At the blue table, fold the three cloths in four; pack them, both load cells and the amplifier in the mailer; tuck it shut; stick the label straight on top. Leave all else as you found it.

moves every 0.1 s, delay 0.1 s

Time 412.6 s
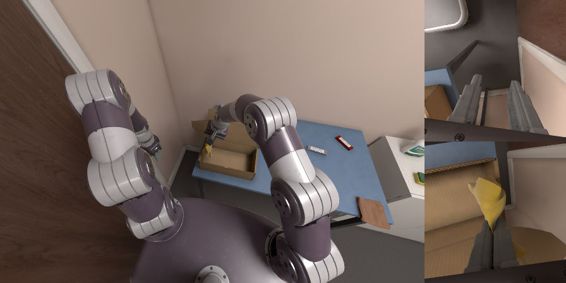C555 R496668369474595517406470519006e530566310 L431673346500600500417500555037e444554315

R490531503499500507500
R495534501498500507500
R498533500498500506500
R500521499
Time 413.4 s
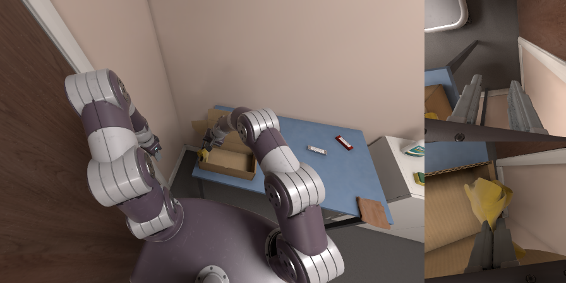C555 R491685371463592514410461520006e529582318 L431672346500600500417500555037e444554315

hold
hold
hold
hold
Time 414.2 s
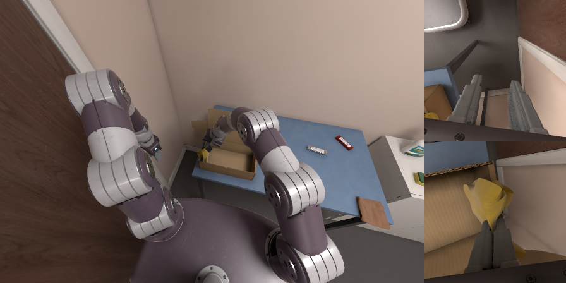C555 R491685371463592514410461520006e529582318 L431672346500600500417500555037e444554315

hold
hold
hold
R507503497500500501500
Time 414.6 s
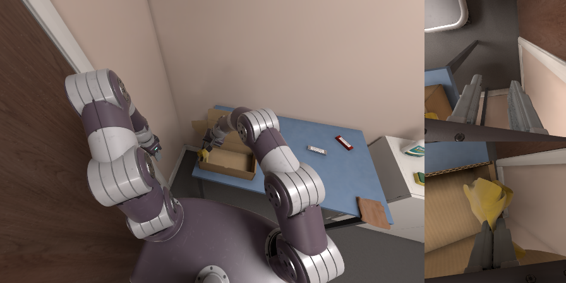C555 R491685371463592514410461520006e529582318 L431673346500600500417500555037e444554315

R513507496499500502500
R516509495499500503500
R515510496499500503500
R514511496499500503500
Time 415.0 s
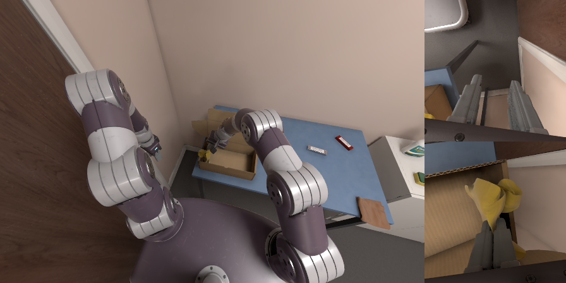C555 R496688370461591513411459521006e532583318 L431672346500600500417500555037e444554315

R513512496499500503500
R512512496499500503500
R512512495499500503500
R513512495500500503500
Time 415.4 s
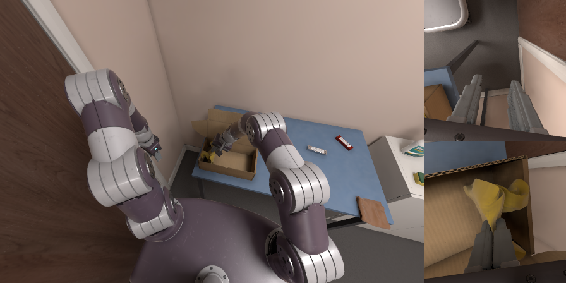C555 R501694369457590511413456521006e536587320 L431673346500600500417500555037e444554315

R514512496501500503500
R513512496501500503500
R513512496501500503500
R513512496
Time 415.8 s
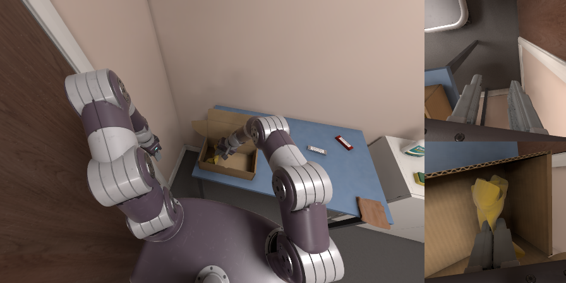C555 R506699367453588512415452521006e540592321 L431672346500600500417500555037e444554315

R513512495500500502500
R513512496501500503500
R513512495501500503500
R513512496501500503500
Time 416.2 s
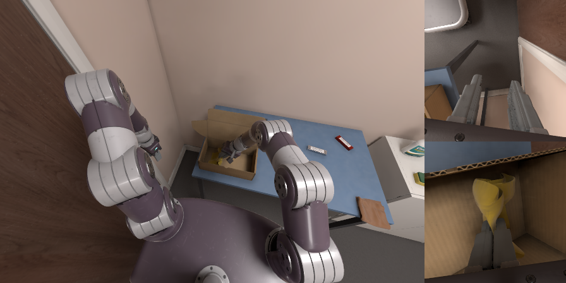C555 R512705366450586512417449520006e545596322 L431673346500600500417500555037e444554315

R513512496501500503500
R514511495501500503500
R514510495501500503500
R515510495501500503500
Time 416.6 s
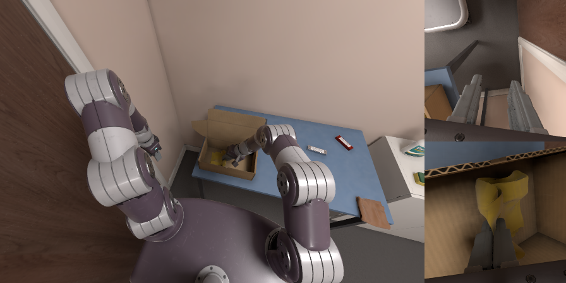C555 R516709365447584513418446520006e549602322 L431672346500600500417500555037e444554315

R514509496500501503500
R509505497
hold
hold
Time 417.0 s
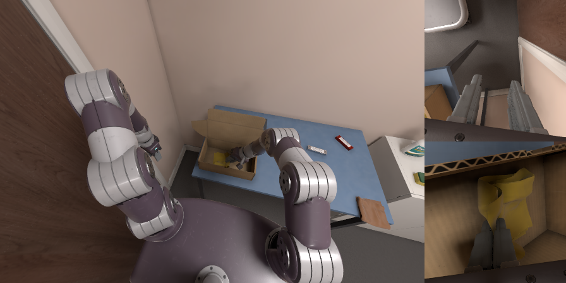C555 R521713364444582514421442520006e554606322 L431672346500600500417500555037e444554315

hold
R502500499501500500510
R503500499501500500516
R504498498
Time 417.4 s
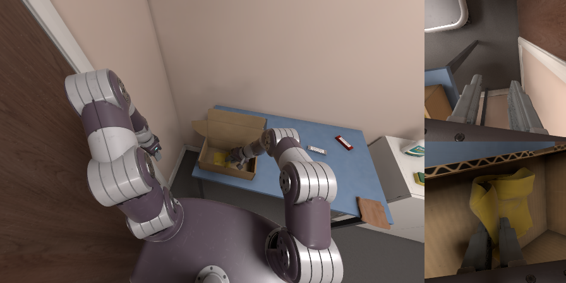C555 R522713364444582514421443520022e554606322 L431673346500600500417500555037e444554315

R504496498
R505493497499500498500
R507489497499500496500
R510484496498499493500
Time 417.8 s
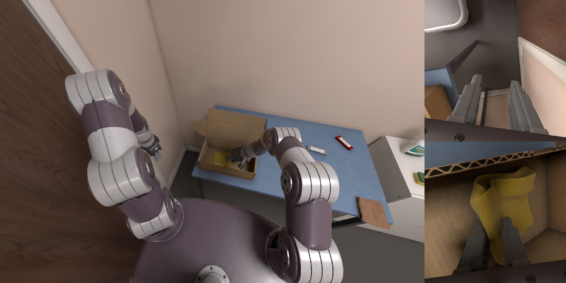C555 R523712363445582514420443520022e555604321 L431672346500600500417500555037e444554315

R511479496497500490505
R509472496497500488500
R506466495497500487506
R502463494497499487500
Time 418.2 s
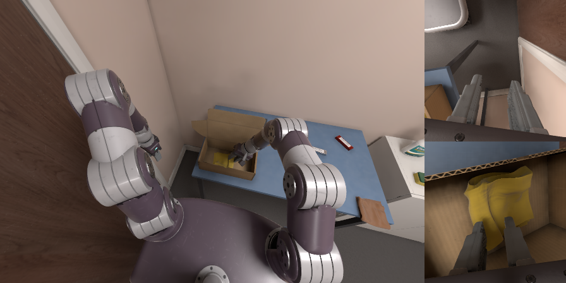C555 R527702362458590511412457522029e553593320 L431673346500600500417500555037e444554315

R498463492496499487500
R495464491496500488500
R494465490497500488505
R493465489497500489500
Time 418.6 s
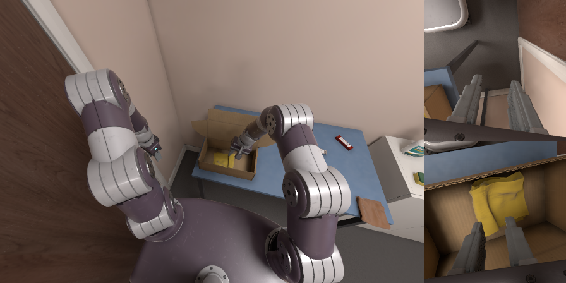C555 R526687359475597507406474523034e547576317 L431673346500600500417500555037e444554315

R492465488496499489505
R491466484494499490500
R491470482492500490500
R494481487494500493500
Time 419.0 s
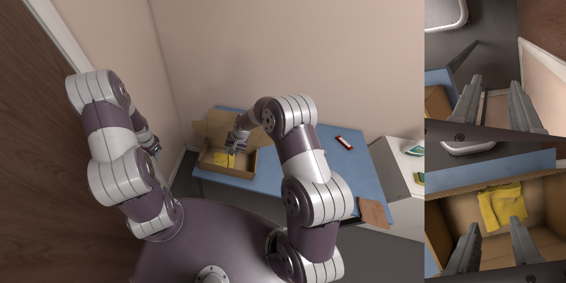C555 R523673354489599500403489524039e540564310 L431673346500600500417500555037e444554315

hold
R500499498
hold
hold
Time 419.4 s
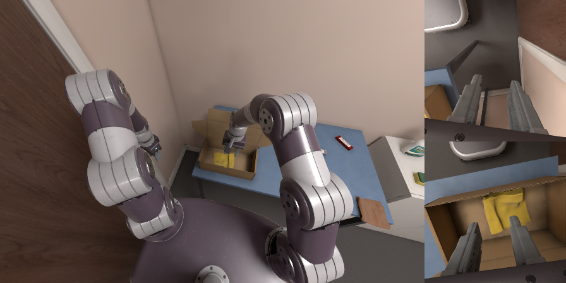C555 R521670351494600497403495524039e537562308 L431673346500600500417500555037e444554315

hold
R501499498
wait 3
B500498500
B499493500
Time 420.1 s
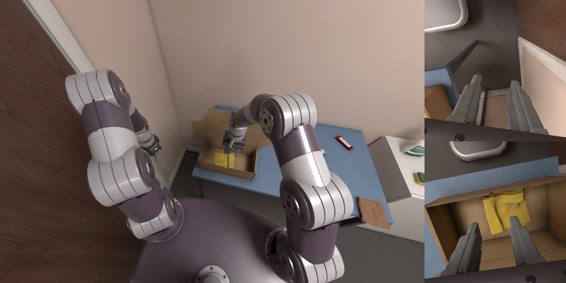C555 R521670351494600496403495524039e537562308 L431673346500600500417500555037e444554315

B497485500
B496476500
B494468500
B493460500
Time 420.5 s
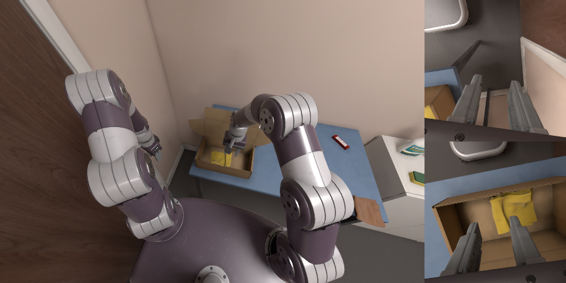C555 R522670351494600496403495524039e538562308 L432673346500600500417500555037e444554315

B492454500
B491447500
B490442499
B489437499
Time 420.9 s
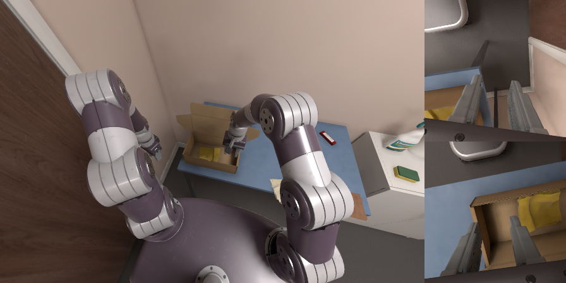C555 R522670351494600496403495524039e536562309 L432673346500600500417500555037e442554316

B488433500
B487430500
B487428500
B487427499
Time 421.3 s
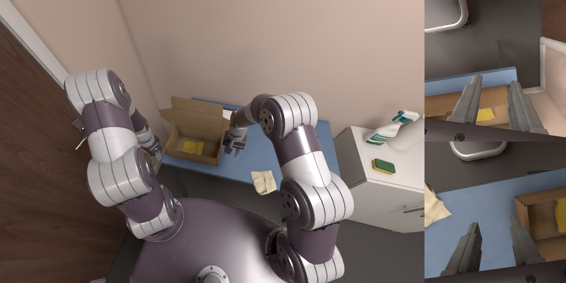C555 R522670351494600496403495524039e534562310 L432672346500600500417500555037e441554316

B488428499
B488428500
B488430500
B488433500
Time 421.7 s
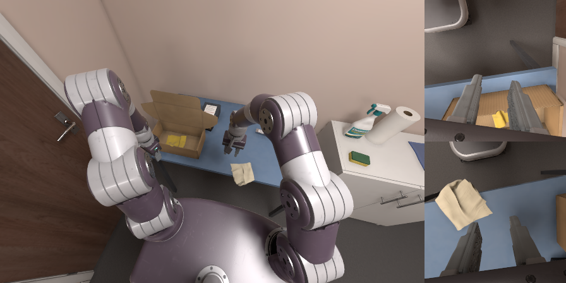C555 R521670351494600496403495524039e534562310 L431673346500600500417500555037e441554316

B489437499
B490442500
B490447500
B491453500
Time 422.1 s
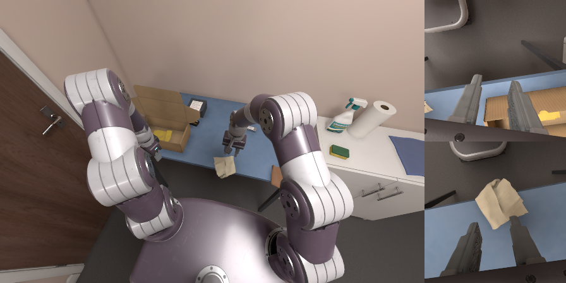C555 R521670352493600497403495524039e534562310 L431672346500600500417500555037e441554316

B493460499
B495468500
B496475500
B497483500
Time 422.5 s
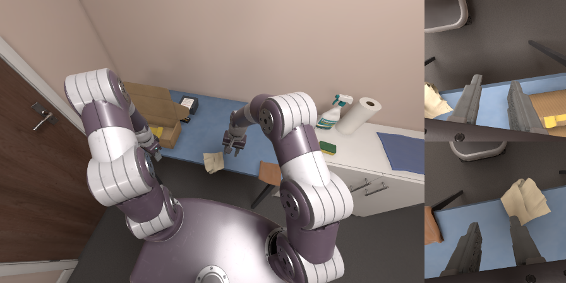C555 R521670352493600497403494524039e535562309 L431672346500600500417500555037e442554316

B498492500
hold
R498499499
hold
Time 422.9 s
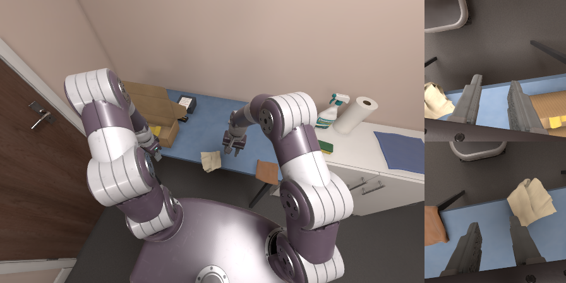C555 R521670351494600496403495524039e537562308 L431672346500600500417500555037e444554315

hold
hold
hold
hold
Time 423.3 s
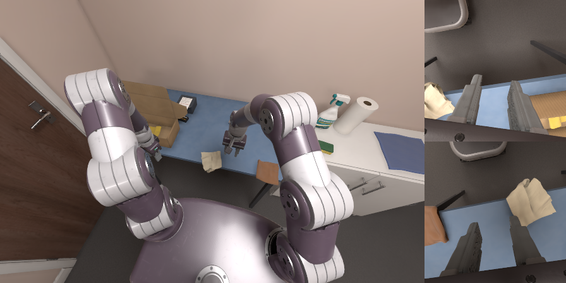C555 R521670351494600496403495524039e537562308 L431672346500600500417500555037e444554315

hold
R492512504501501499503
R485526509501502498506
R481533511501502498500
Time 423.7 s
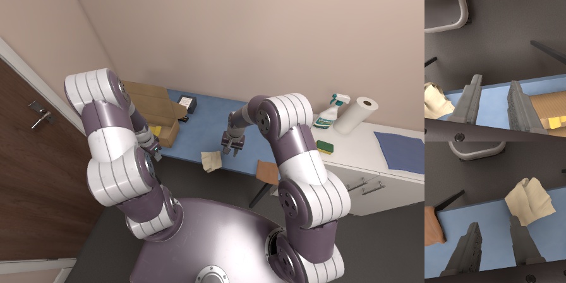C555 R519674353495600497403496525039e536563309 L431672346500600500417500555037e444554315

R480532511501503499508
R481532510502503499500
R481532510502502498506
R480532511502502498500
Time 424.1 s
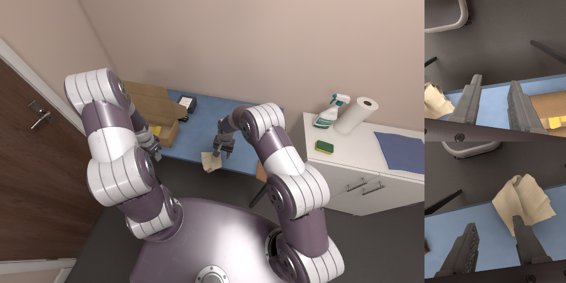C555 R512686357497600498404498528047e530576315 L431673346500600500417500555037e444554315

R480532511502503498500
R482533510
R485535509
R488536507501501500500
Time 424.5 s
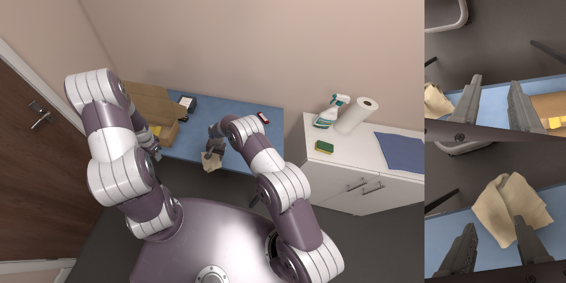C555 R503701362500600499405500531050e523591319 L431673346500600500417500555037e445554315

R492535505
R495522502
R498508500
hold
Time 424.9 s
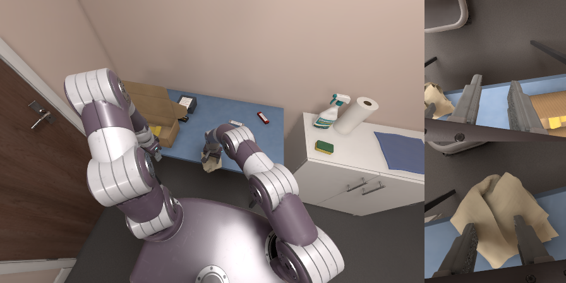C555 R500713364500600499405501532050e520605321 L431673346500600500417500555037e444554314

hold
R501505499
R501511499
R501512499
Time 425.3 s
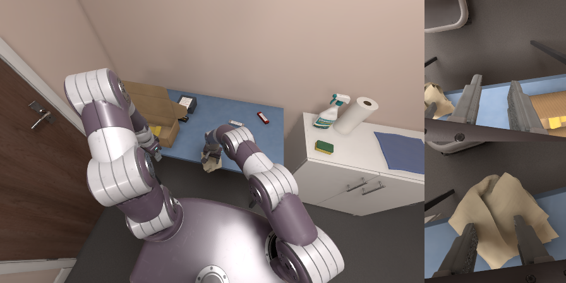C555 R500715364500600500405500532050e520606321 L431672346500600500417500555037e444554315

R501508500
R501505499
hold
R501502499
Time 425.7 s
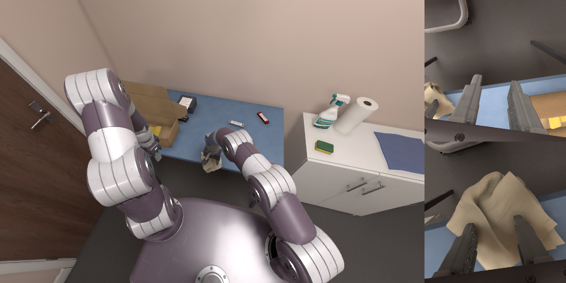C555 R500718364500600500405500532050e520610322 L431672346500600500417500555037e444554315

hold
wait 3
R500501499500501500506
R499501499500502500510
R498501500500503500500
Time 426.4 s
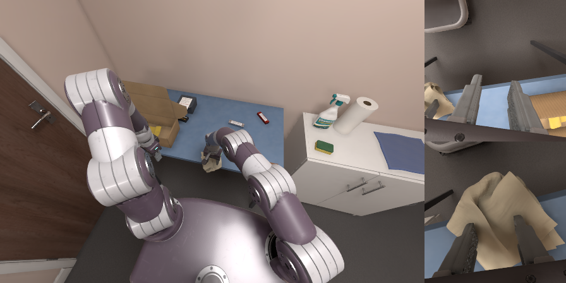C555 R500718365500600500405500532055e520610322 L431673346500600500417500555037e444554315

R498501500500503499505
R498501500500503499500
R498501500500503500505
R499501501500503500500
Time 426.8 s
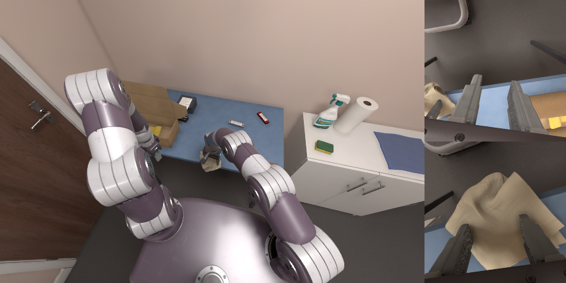C555 R499718365500600500407500536064e520611322 L431672346500600500417500555037e444554315

R499501501500503500505
R499501501500503500500
R498501500500503500500
hold
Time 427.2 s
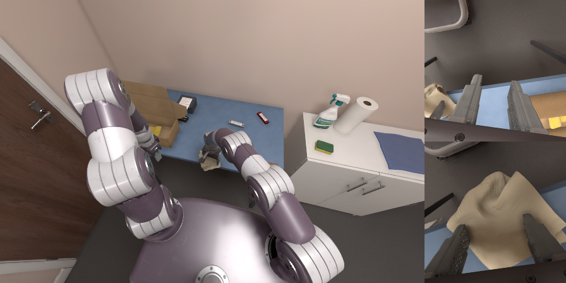C555 R498718366500600500408500540073e519611322 L431672346500600500417500555037e444554315

hold
hold
R501500499500503499500
R501500500500505499500
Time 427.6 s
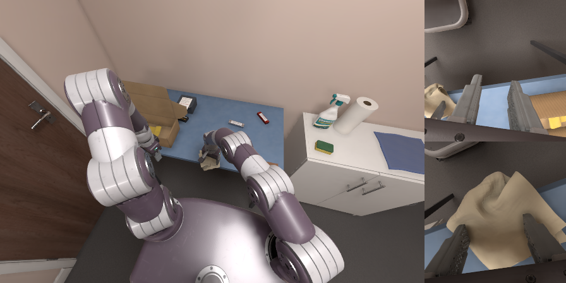C555 R498718366500600500409500542073e519612322 L431672346500600500417500555037e444554315

R501501500500506500500
R502501501500506500500
R502500501500506500500
R502500501500506500500
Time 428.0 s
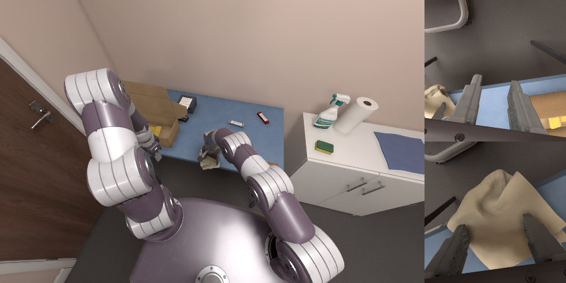C555 R498718367500600500413500549074e519612322 L431672346500600500417500555037e444554315

R502501500500506500500
R502501500500506500500
hold
hold
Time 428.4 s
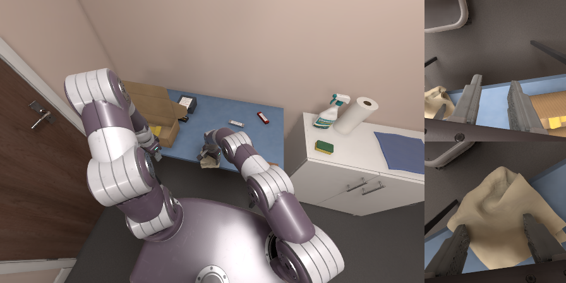C555 R498718368500600500417499556074e520613322 L431672346500600500417500555037e444554315

hold
R501495499
R502487498
R503475498
R505464496500499500500
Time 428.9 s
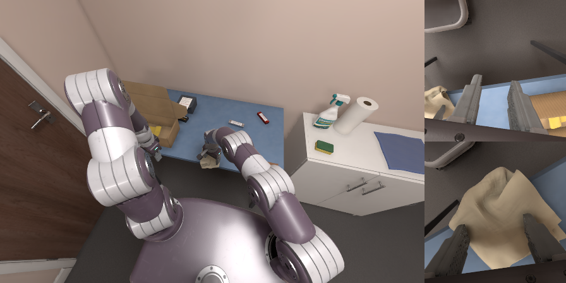C555 R498717367500600500417500556074e520610322 L431673346500600500417500555037e444554315

R512456491500493500500
R520453487500486500500
R530458484499482499500
R534466483499481499500
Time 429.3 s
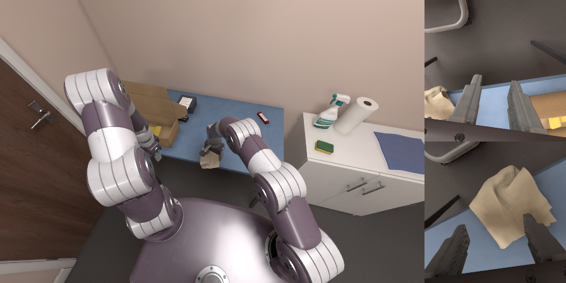C555 R503700365499600501412499548074e523592320 L431673346500600500417500555037e445554315

R524480488499488500500
R510492494
R502499498499499499500
hold
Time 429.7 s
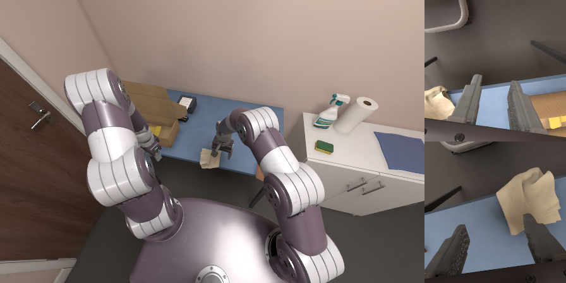C555 R512691360499600501405499532074e528581317 L431672346500600500417500555037e444554315

hold
R513497492500493500500
R526496486500485500497
R531496484500481501500
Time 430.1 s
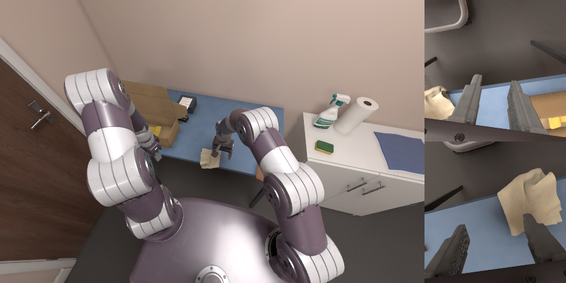C555 R514691359500600500404500528074e529580317 L431673346500600500417500555037e445554314

R531496484500480500500
R530496484500480500500
R530496484500481500497
R530496484500481500500
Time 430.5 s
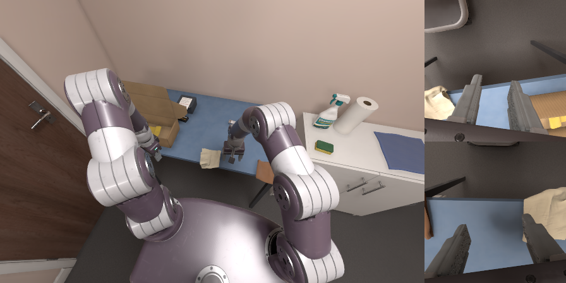C555 R526689353500600501400500500071e536574315 L431672346500600500417500555037e444554315

R531496484499481499500
R531496484499481499500
R530496484500481500496
R527497486501481500500
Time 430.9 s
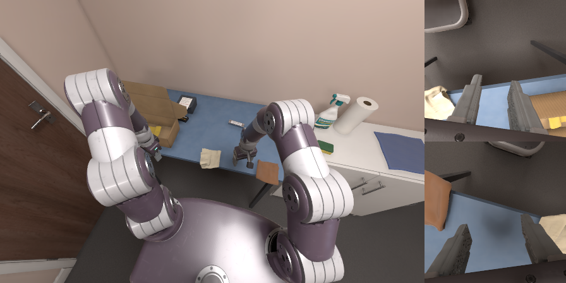C555 R539688347500600500404500473068e544570313 L431672346500600500417500555037e444554315

R525499487500481499500
R523501488500480499500
R523501489501480500500
R523500489501481500500
